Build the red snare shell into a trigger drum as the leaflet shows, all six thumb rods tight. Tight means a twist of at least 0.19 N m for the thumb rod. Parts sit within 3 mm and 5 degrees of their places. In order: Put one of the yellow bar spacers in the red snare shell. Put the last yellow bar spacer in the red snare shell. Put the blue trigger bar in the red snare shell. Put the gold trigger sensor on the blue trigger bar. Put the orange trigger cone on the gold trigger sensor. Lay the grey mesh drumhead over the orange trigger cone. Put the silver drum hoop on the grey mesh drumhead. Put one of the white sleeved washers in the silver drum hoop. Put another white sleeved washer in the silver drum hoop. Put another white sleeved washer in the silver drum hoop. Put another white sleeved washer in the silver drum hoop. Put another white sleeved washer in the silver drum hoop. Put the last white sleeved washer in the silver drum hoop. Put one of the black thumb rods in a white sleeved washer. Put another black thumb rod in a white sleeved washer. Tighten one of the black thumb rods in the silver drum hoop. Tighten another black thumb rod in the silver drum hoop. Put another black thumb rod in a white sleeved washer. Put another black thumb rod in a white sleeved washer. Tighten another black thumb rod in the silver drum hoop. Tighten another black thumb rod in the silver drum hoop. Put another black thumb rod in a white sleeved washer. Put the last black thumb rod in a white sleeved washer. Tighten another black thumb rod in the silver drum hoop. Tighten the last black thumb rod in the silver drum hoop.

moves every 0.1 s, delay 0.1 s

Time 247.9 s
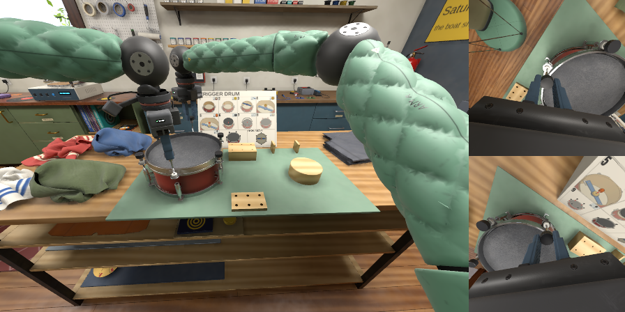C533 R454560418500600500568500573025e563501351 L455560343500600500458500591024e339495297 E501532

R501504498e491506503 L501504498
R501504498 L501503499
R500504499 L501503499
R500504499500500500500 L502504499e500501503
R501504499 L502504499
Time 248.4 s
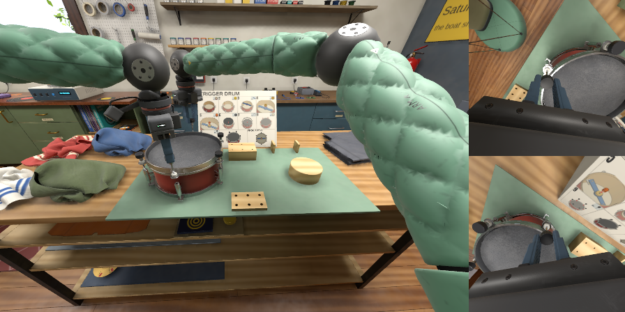C533 R454563417500600500568500573025e563501351 L455562343500600500458500591024e339496298 E501532

R501504499 L501504499
R501504499 L501504499
R500504499 L501504499
R501504499 L501504499
R501504499 L501504499
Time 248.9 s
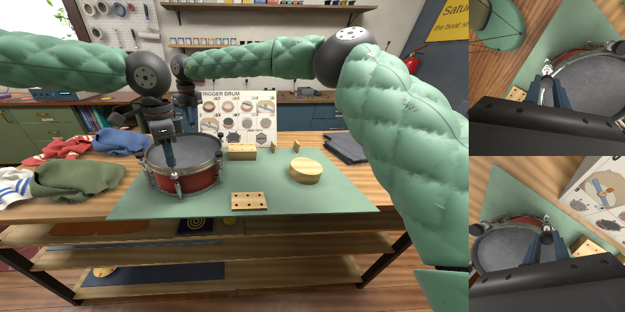C533 R454566418500600500568500573025e562502351 L455566343500600500458500591024e339496298 E501532

R501504499 L501504499
R501504498 L501504499
R501505498 L501504499
R501505499 L501503499
R501504499 L502503499
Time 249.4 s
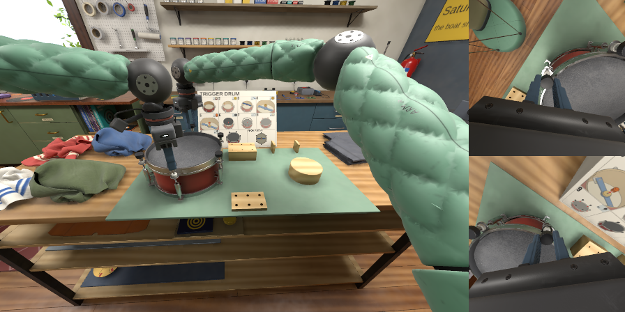C533 R454569417500600500568500573025e563504352 L455569343500600500458500591024e339497299 E501532

R501502499 L502504499
R501500499 L501504499
R501498499 L501499499
hold
hold
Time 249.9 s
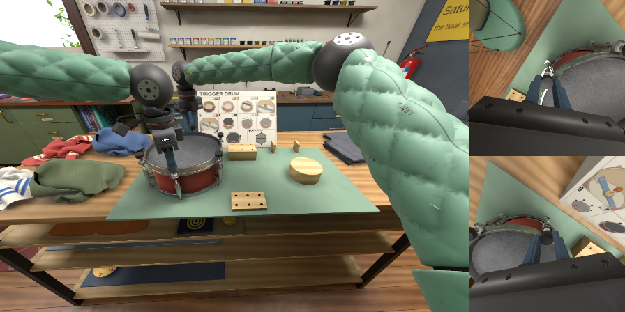C533 R454571417500600500568500573024e563504352 L455571343500600500458500591024e339498300 E501532

hold
hold
hold
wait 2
L500501498
L500502498
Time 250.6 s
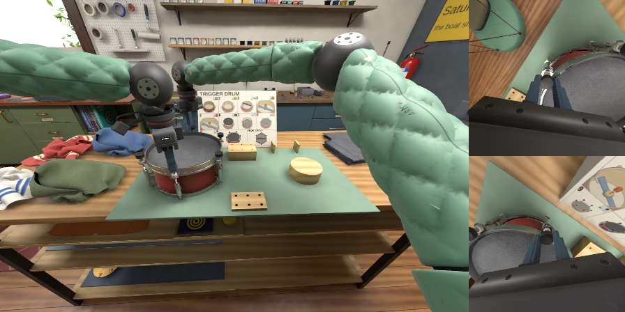C533 R454571417500600500568500573024e563504352 L455570343500600500458500591024e339498300 E501532

hold
hold
R501498499500518500500 L501499499500521500500
R501498499500536500500 L501499499500543500500e497516509
R501498498500545500500 L500500499500553500500
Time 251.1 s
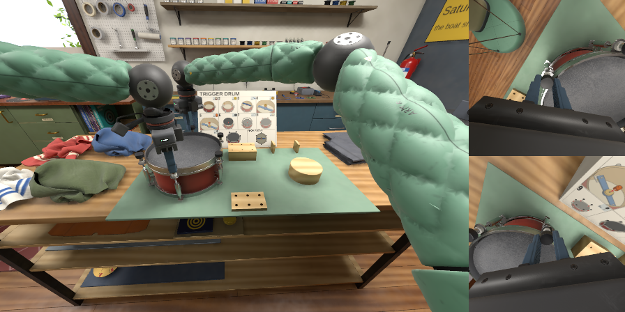C533 R453571417500600500574500567024e562504352 L455571343500600500467500594024e338500301 E501532

R501499498500546500500 L501500499500554500500e497517509
R501499498500545500500 L501500499500553500500
R501499498500545500500e486491495 L501500499500553500500e497516508
R501499498500545500500 L500500499500553500500
R500499498500546500500 L500500499500554500500e497516508
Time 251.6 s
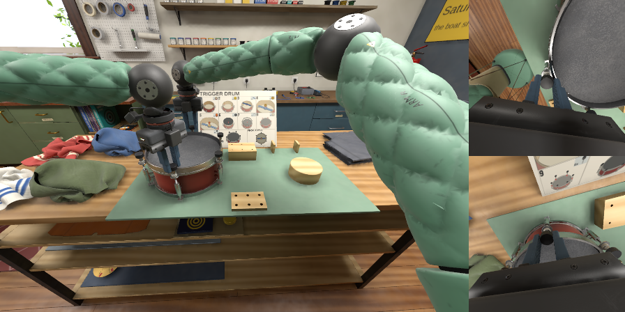C533 R453571417500600500600500492024e559497349 L455571343500600500558500581024e336507304 E501532

R500499498500545500500 L500500499500554500500
R501499498500545500500 L501500499500553500500e497515507
R501499498500545500500 L501500499500553500500
R501499498500546500500 L501500499500554500500e498515507
R500499498500545500500 L500500499500553499500e498514505
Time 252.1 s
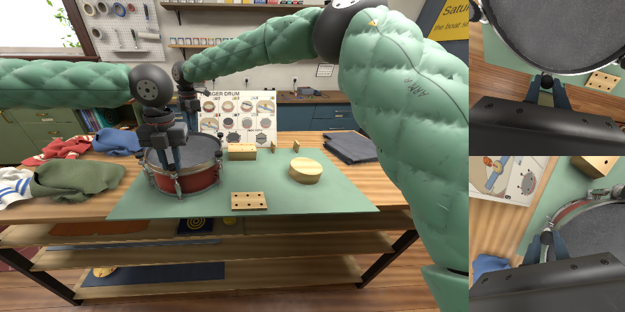C533 R453571417500600500562500421024e555488344 L455571343500600500600500498024e335514307 E501532

R500499498500545500500 L500500499500553499500
R500499498499546500500 L500500499500554500500e498516506
R500499498499542500510 L500500499500550500510
R501499498500526500500 L501500499500531500500
R501499498500504499500 L501500499500506500500
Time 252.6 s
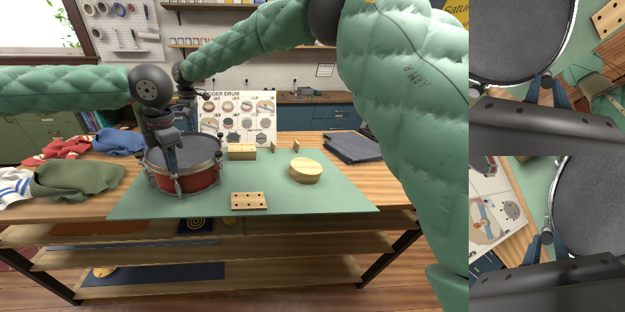C533 R453571418499600500486500401024e548481339 L455571343500600500556500417030e335519310 E501532

R502498499500477500500 L502498499500478500500e500495498
R502498499500455500500 L502498499500456500500
R503498499500445500500 L502497499500445500500e500491495
R501498499500443500500 L501498498500442500500
R500499499500444500500e506526517 L500498498500443501500e501490495
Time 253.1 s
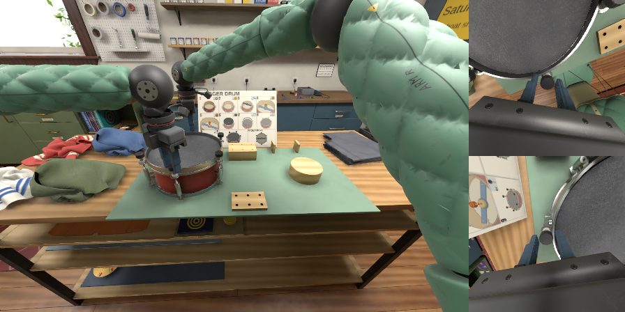C533 R454571417500600500531500405034e553485342 L455571343500600500586500449034e335517308 E501532

R500499499500442500500 L500499499500442501500
R501498498500443500500 L502498499500444500500e502490496
R502499499500443500500 L502499499500443500500
R502499499500443500500e503525513 L501498499500443500500e502489496
R501498499500442500500 L501498499500442500500
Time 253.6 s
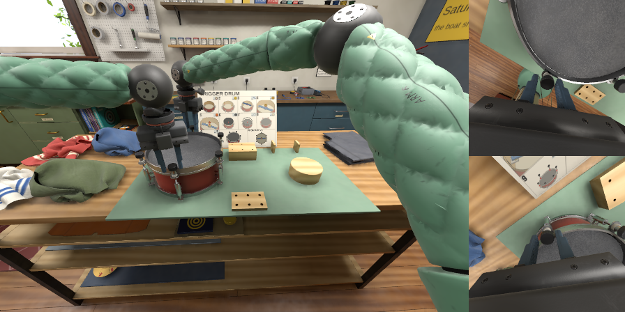C533 R453571417500600500597500477034e559496348 L455571343500600500588500547034e336510305 E501532

R500498498500444500500 L501498499500443501500e503487496
R501499498500442500500 L501500499500442501500
R501499499500443501500 L501498499500443500500e504489496
R501499499499442501500 L501498498500442500500e503488495
R501499499500443500500 L501498499500443500500e505486495
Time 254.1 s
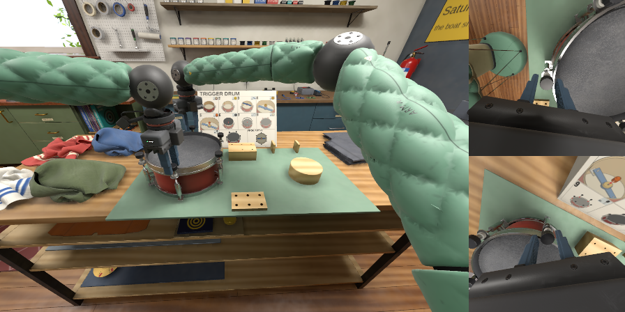C533 R453571417500600500569500572034e563505353 L455571343500600500504500600034e337503302 E501532

R501499499500444500500 L501499499500444500500
R501498499500442500500e496519507 L501498499500443500500e506486496
R501498499500442500500 L501498499500442500500
R501498499500443500500 L502498499500443500500e508483495
R501499498500444500500 L501499499500444500500
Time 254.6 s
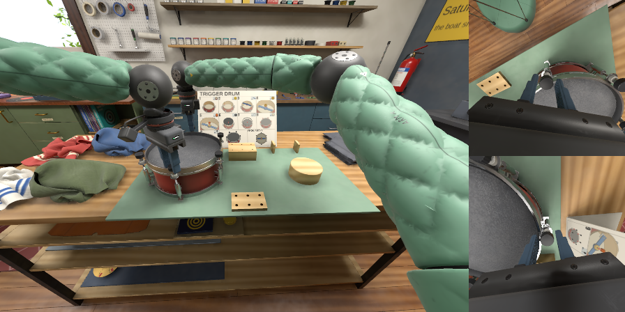C533 R453571417500600500472500596034e565513356 L455571343500600500416500554034e340494298 E501532

R501499499500443500500 L501498499500443500500e509482494
R501498499500442500500 L501498499500442500500
R501498499500443500500e495516505 L501498498500443500500e512480494
R501499499500442500500 L501499499499442500500
R501498498500443500500 L501498499500443500500e515478493
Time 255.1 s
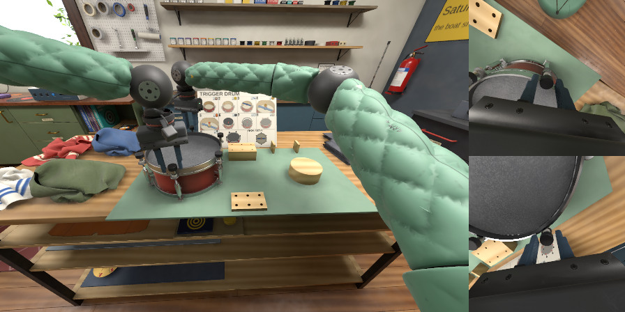C533 R453571417500600500403500525034e566520358 L455571343500600500410500456034e344483293 E501532

R501499498499442500500 L501499499500442500500
R501498499500443500500e494514504 L501498499500443501500e518475492
R501498499500447500466 L501498499500447500466
R501499499500464500500 L501498499500464500500
R501499499500485500500 L501499498500485500500e501502506
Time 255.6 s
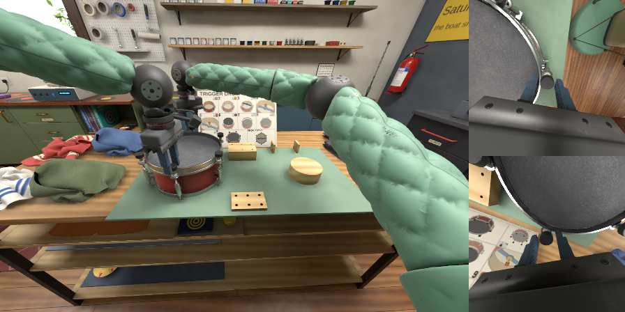C533 R453571417500600500427500431029e566525360 L455571343500600500491500400034e352470286 E501532

hold
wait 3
R500499498
hold
hold
R500499498500523500500 L500499499500523500500
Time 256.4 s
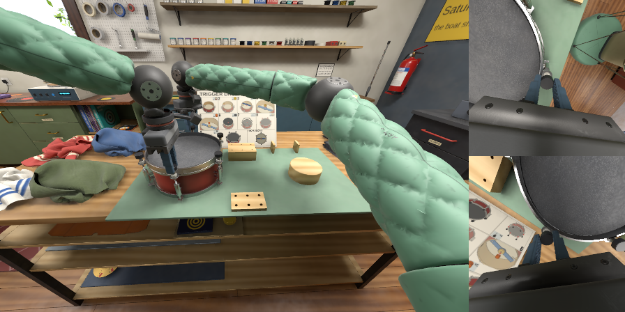C533 R453571417500600500437500422024e566526360 L455571343500600500504500400024e352470286 E501532

R500499498500546500500 L500499499500545500500
R500499498500557500500e494494498 L500499499500556500500e485530519
R500499498500557500500 L501499499500556500500
R501499499500557500500 L501499499500556500500e489526516
R501499499500558500500 L501499499500557500500
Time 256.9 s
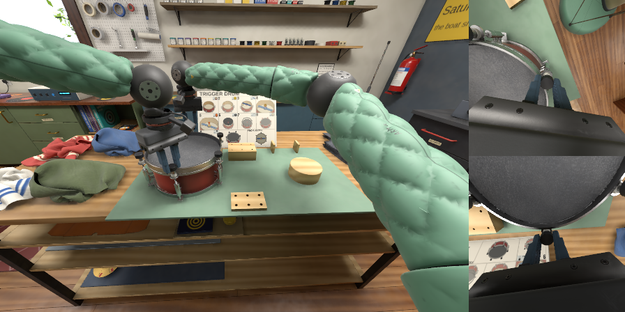C533 R453571417500600500400500494024e565522359 L455571343500600500430500429024e346480291 E501532

R501499499501557500500e494492498 L501499499500556500500e491524515
R501499499500558500500 L501499499500557500500
R501499499500557500500 L501499499500556500500e492522513
R501499499500557500500 L501499499500556500500
R501499498500557500500e492491497 L501499499500556500500e493521512
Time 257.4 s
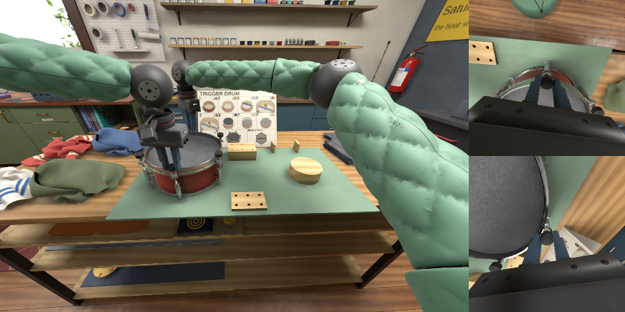C533 R453571417500600500443500582024e565516357 L455571343500600500402500522024e341491297 E501532

R501499498500558499500 L501499499500557499500e493520510
R501499498500558499500 L501499499500557499500
R501499498500557500500 L501499499500557500500e495519510
R501499498500557500500 L501499499500557500500
R502499498500556499500 L501499499500556500500e496518509
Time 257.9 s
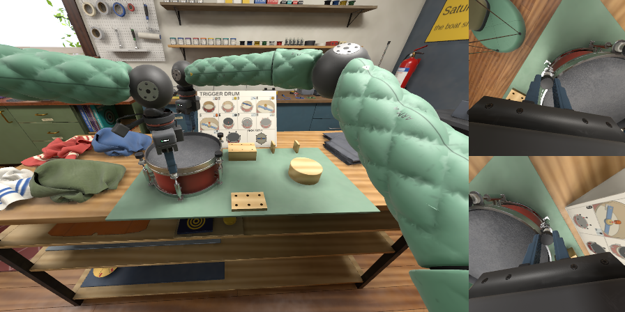C533 R453571417500600500541500591024e564509354 L455571343500600500467500594024e338500301 E501532

R501499498500557500500 L501499499500556500500
R501499498500558500500e487489495 L501499499500556500500e497516509
R501499498500558499500 L501499499500557500500
R501499498500557499500 L501499499500557500500e497517508
R501499498500556500500 L501499499500556500500
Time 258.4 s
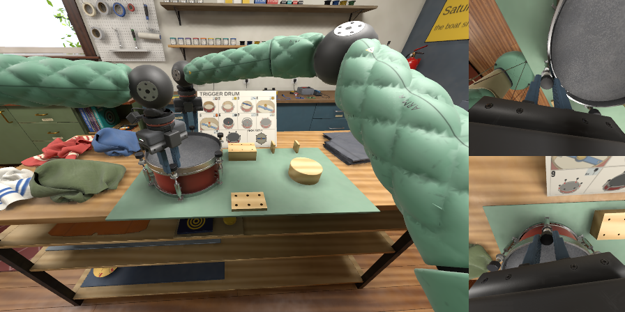C533 R453571418500600500599500511024e561500350 L455571343500600500564500577024e336508305 E501532

R501499498500556500500e484488494 L501499499500555500500e498515507
R501499498500558500500 L501499499500557500500
R501499498500557499500 L501499499500556500500e498515507
R501499498500556499500 L501499499500556499500
R501499498500556500500 L501499499500555499500e498515505
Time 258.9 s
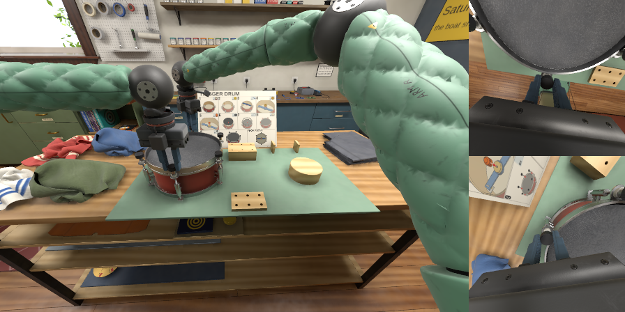C533 R454571418500600500561500421024e556490345 L455571343500600500599500487024e335515308 E501532

R500499498500557500500 L501499499500556500500
R501499498500552500510e477490492 L501499499500551500510e499513505
R501499498500533500500 L501499499500533500500
R501499498500508500500 L501499499500509500500
R501499499500478500500 L501499499500478500500
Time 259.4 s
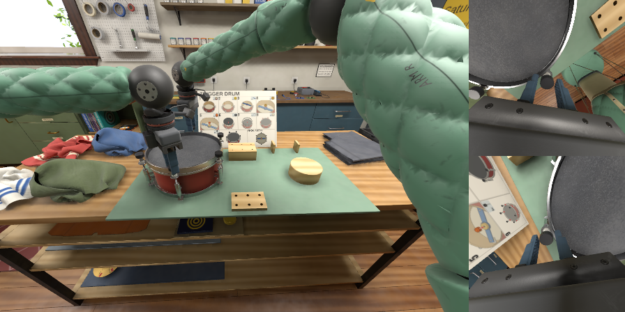C533 R453571417500600500486500401034e549481339 L455571343500600500560500420034e335520310 E501532

R502498500500455500500 L502498499500455500500e500494497
R502498500500445500500 L502498499500444500500
R502498499500443500500 L502498499500443500500e500490495
R501498498500443500500 L500499498500443500500
R500498498500444500500 L500498498500444500500e501490495
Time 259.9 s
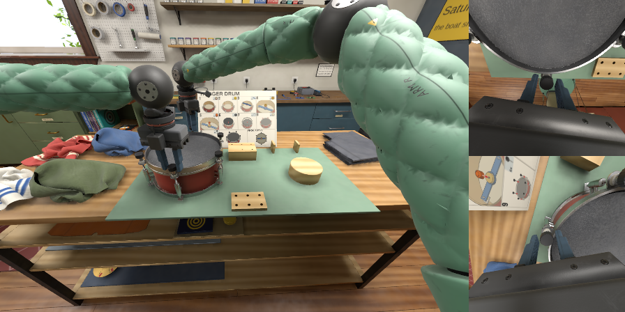C533 R454571417500600500564500424034e555489344 L455571343500600500600500492034e335516308 E501532

R500499499500444500500 L501498499500444500500
R501499499500443500500e503525513 L501498499500443501500e503489497
R502499499500443500500 L501499499500443500500e503489496
R501498498500443501500 L502498499500443500500
R501498498500443501500 L501498499500443500500e503491497
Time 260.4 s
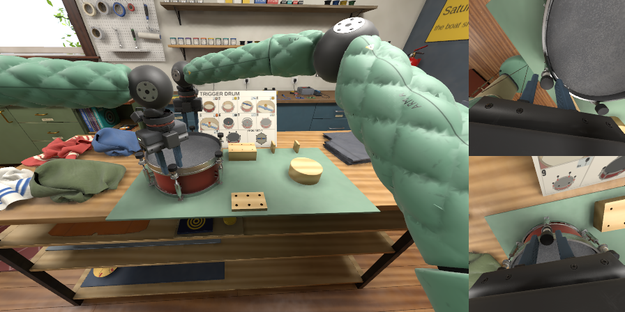C533 R454571417500600500599500516034e560499350 L455571343500600500558500581034e336509305 E501532

R501499499500443500500 L501499499500443500500e504488496
R501499499500443500500 L501498499500443500500
R500498499500442500500 L501498498500442500500e504488496
R501499499500443500500 L501499499499443500500
R501499499500443500500e496519507 L501498499499443500500e506486496
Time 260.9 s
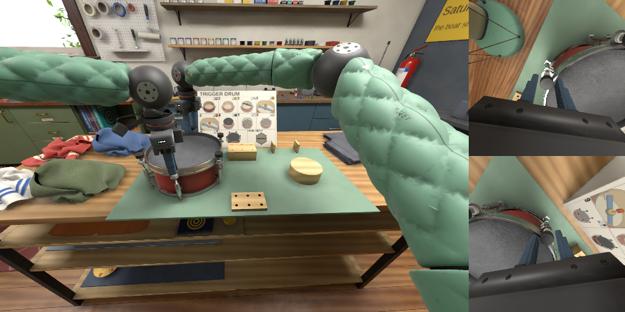C533 R453571417500600500537500593034e564508354 L455571343500600500460500592034e337502301 E501532

R501499499500443500500 L501499499500443500500
R501498499500443501500 L501498499500443501500e507484495
R501498498500444500500 L501498499500443500500
R502499499500443500500 L501498499500442500500e508484495
R501498499500443500500 L501499499500443500500
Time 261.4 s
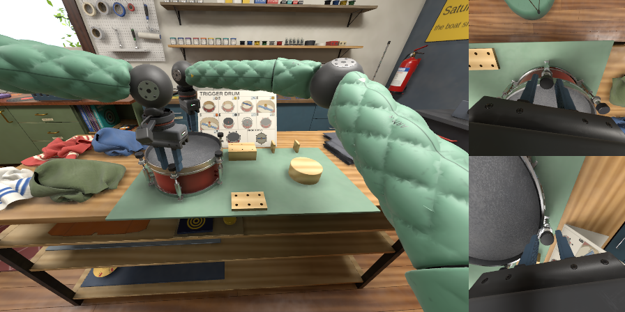C533 R453571417500600500439500579034e565516357 L455571343500600500401500512034e340493297 E501532

R501498499500443500500 L501498499500444501500e511480495
R501499499500442500500e493515505 L501499499500443500500
R501498499500442500500 L501498498500442500500
R501498498500443500500 L501498498500443500500e513479494
R500499498500444500500 L501498499500444500500
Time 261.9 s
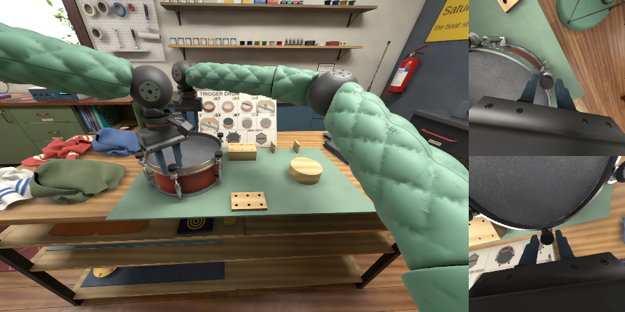C533 R454571417500600500401500488034e566522359 L455571343500600500439500421034e345482292 E501532

R501498499500444500500 L501498499500444500500e518476492
R501499499500446500466 L501499499500446500466
R501499499500464500500 L502498499500464501500e511489499
R501499499500485500500 L501498499500486500500
L501499499500497500500e497508508
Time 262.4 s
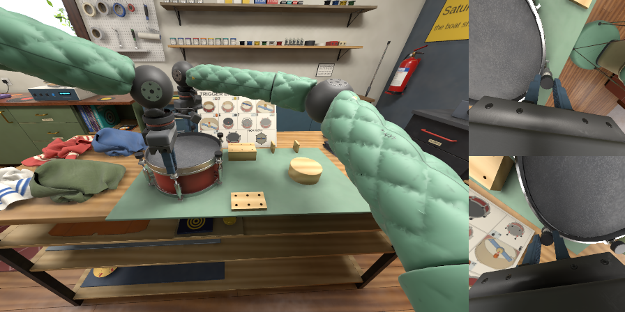C533 R453571417500600500442500419024e566527360 L455571343500600500517500401025e352470287 E501532

hold
L501499499500500500500
hold
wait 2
R500499499500524500500 L501499499500523500500
R500499499500547500500e493494499 L501499499500546500500e486525517
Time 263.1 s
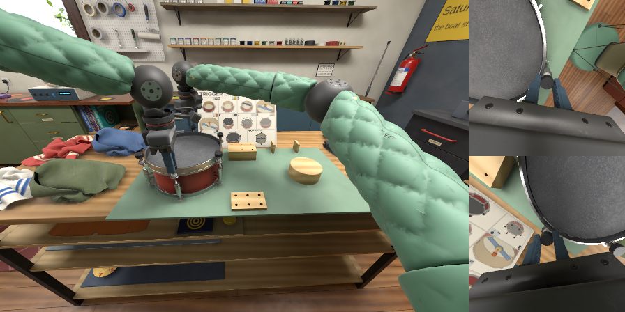C533 R453571417500600500443500418024e566527360 L455571343500600500518500402025e351471287 E501532

R500499499500557500500 L501499499500557500500
R501499499500557500500 L501499499500558500500e487528518
R501499499500559500500 L501499499500559499500
R501499499500559500500 L501499499500558499500e489526514
R501499499500559500500 L501499499500558500500
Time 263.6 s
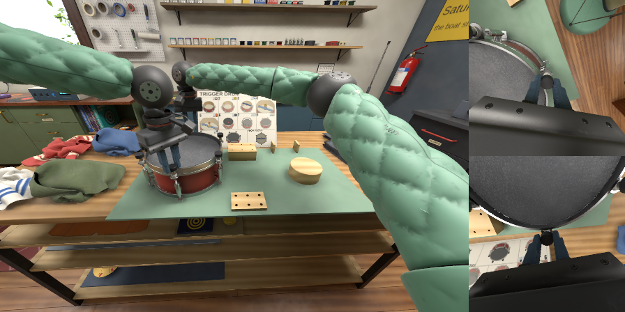C533 R453571417500600500400500497024e566522359 L455571343500600500431500427025e344484294 E501532

R501499499500559500500e492491498 L501499499500558500500e492523513
R502499499500557499500 L501499499500557500500
R502499499500558499500 L501499498500558500500e493523513
R502499499500558499500 L501499499500558500500e493521511
R502499499500557500500 L501499499500557500500
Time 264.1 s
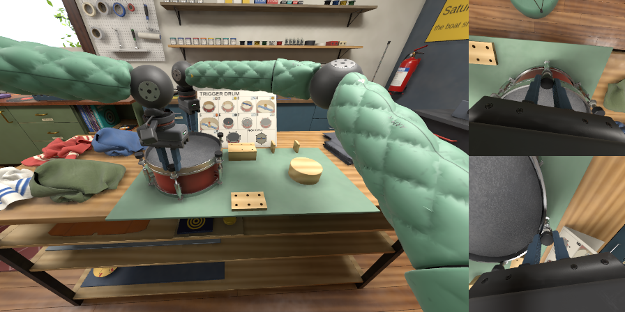C533 R453571417500600500448500586024e565516357 L455571343500600500403500523025e340495299 E501532

R502499498500557499500 L501499499500558499500e494520509
R502499498500557499500 L501499499500557499500
R502499498500558500500 L500499499500558500500e495519509
R502499498500557500500e489489496 L500499499500557500500
R502499498500557499500 L500499499500556500500
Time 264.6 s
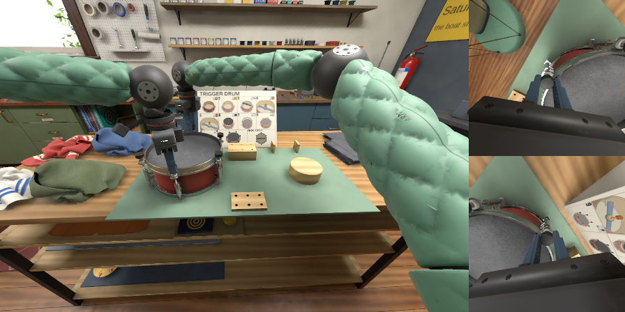C533 R453571417500600500548500588024e564509354 L455571343500600500472500596025e337503302 E501532

R502499498500557499500 L500499499500557500500e496518508
R502498497500557499500 L500499499500558500500
R502498497500557499500 L501499499500557500500e498515508
R502498497499557500500 L501499499500557500500
R501499497499558500500e483487493 L501499499500558500500e497516508
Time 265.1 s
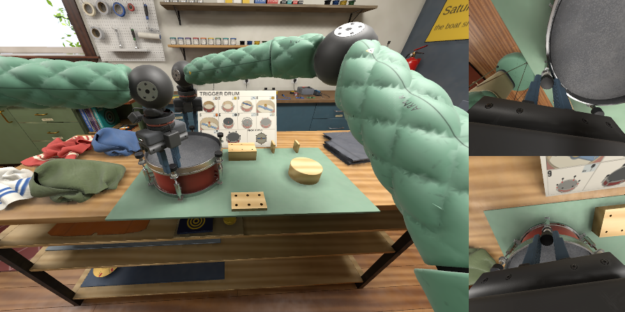C533 R453571417500600500600500504024e561500350 L455571343500600500567500574025e336511306 E501532

R501498497499558500500 L501499499500558499500e498516506
R501498497500559499500 L500499499500558499500
R501498497500557499500 L501499499500557499500e498516506
R501498498499557499500 L501499499500557499500
R501498498499557500500 L501499499500557499500e499515506
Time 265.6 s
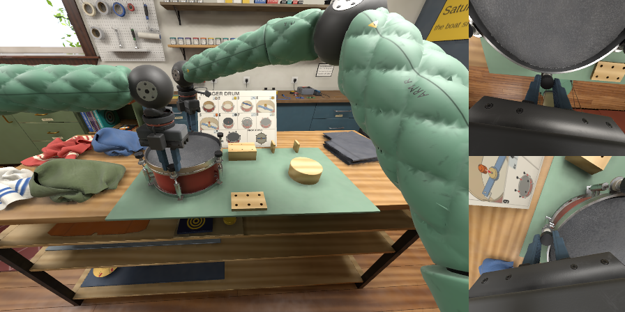C533 R454571417500600500553501415024e555489344 L455571343500600499598500479025e335517308 E501532

R501498498500554500510 L501499499500554499510
R501498498500532499500 L501499499500533499500
R501498498500507499500 L501499499500508500500
R501498499500478500500 L502498499500478500500e500497499
R502498499500456501500 L503498499500456500500
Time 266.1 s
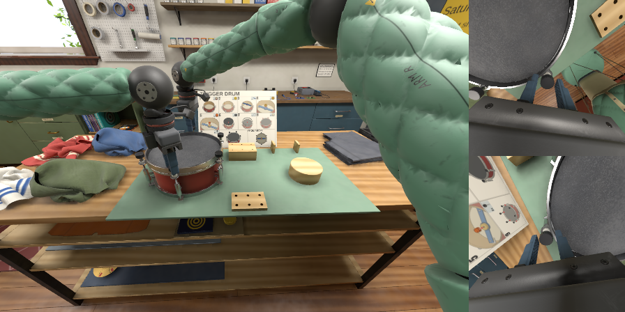C533 R454571417500600500488500401034e550482340 L455572343500600500562500421035e335522311 E501532

R502499499500444500500 L502498499500444500500e500491495
R501499499500442500500 L501499499500442500500
R500499499500443500500 L500498499500443500500e499491494
R501499499500444500500 L500499499500444500500
R501498499500443500500e503525513 L501498499500443501500e502490497
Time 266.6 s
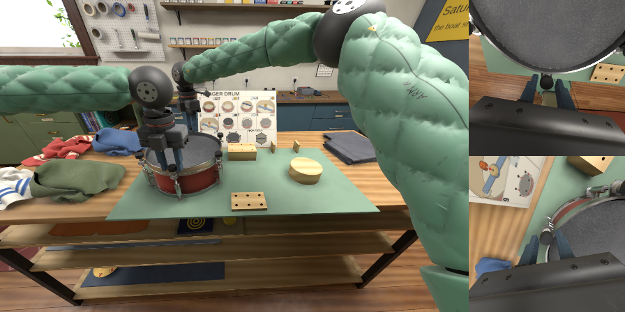C533 R453571417500600500572500430034e557492346 L455572343500600499600500502035e335516308 E501532

R501498499500443500500 L502498498500443501500
R501498498500442500500 L502498498500442500500e502489496
R501499498500443500500 L501499499500442500500
R501499499500443500500 L501498499500442500500e502488495
R501499499500443501500 L501499499500443500500
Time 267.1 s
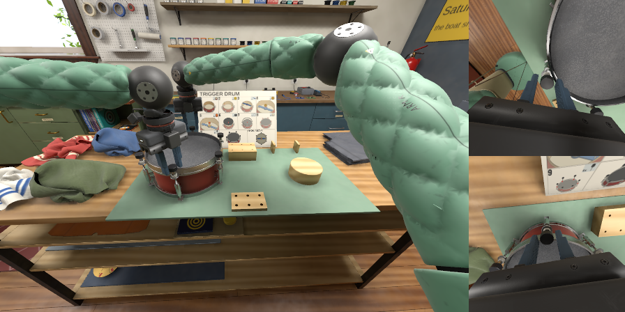C533 R454571417501600500597499526034e562502351 L455572343501600500549500587035e336510305 E501532

R501499499500443501500 L501498499500443501500e504487496
R501498499500443500500e497521508 L501498499500443501500
R501499499500443500500 L501498499500443500500
R501498499500443500500 L501498499500443500500e503489496
R501499499500442500500 L500499499500442500500
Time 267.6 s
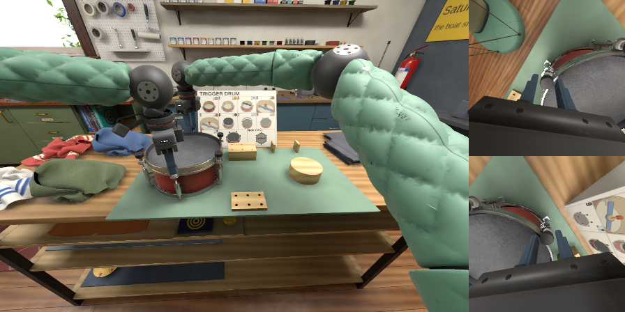C533 R453571417500600500528500596034e564510355 L455571343500600500451500587035e337502302 E501532

R501498499500443500500 L501498499500444500500e506485496
R501498498500442500500 L501499499500442500500
R501499498500443500500e495516505 L502498499500443500500e508484496
R502499499500442500500 L501499498500442500500
R501498499500443500500 L501498499500443500500e509483494
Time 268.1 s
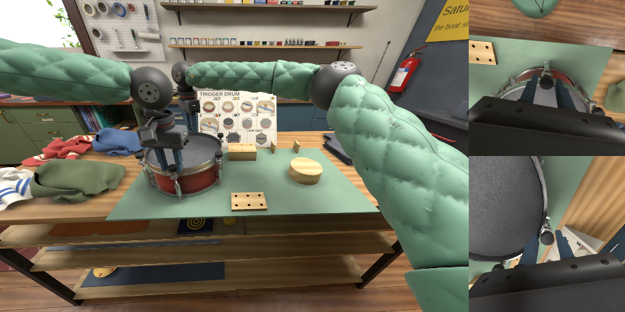C533 R454572417500600500431500572034e566518357 L455572343500600500400500502035e340493298 E501532

R501498499500444500500 L501498499500443500500
R500498499500443500500 L501498499500443500500e511480494
R501499499500443500500 L501498499500443500500
R501499498500443500500 L501498499500443500500e514478493
R501499498500443500500 L501499499500443500500
